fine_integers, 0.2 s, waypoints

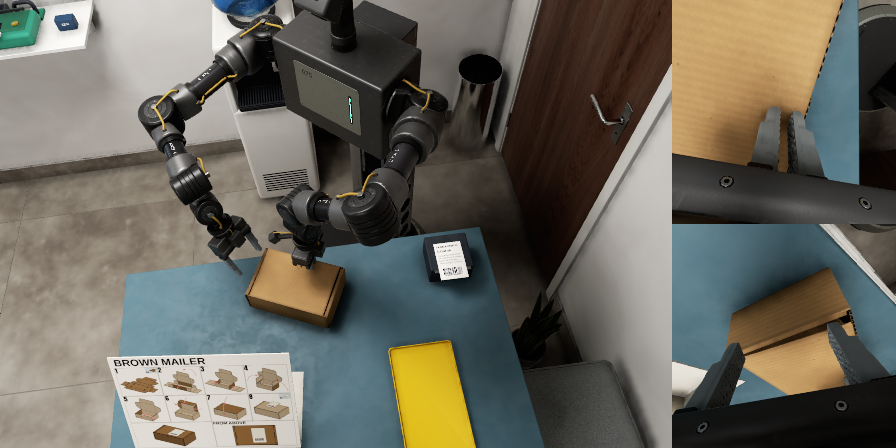R 544 8 116, -3 42 -91, -100 -8 -1, 80. L 445 155 101, 0 0 -100, -94 -33 0, 10. Base. Camera 938 749 1489, -39 -37 -84, -61 79 -7
54371,754,11614,-20671,19013,4490,7954,44487,15498,10112,-25607,18171,-64,953,0,0,0

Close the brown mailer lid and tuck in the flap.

55085,53,10993,-21473,17249,4259,4354,44419,18955,11949,-25180,18139,-2382,4443,-2,0,0
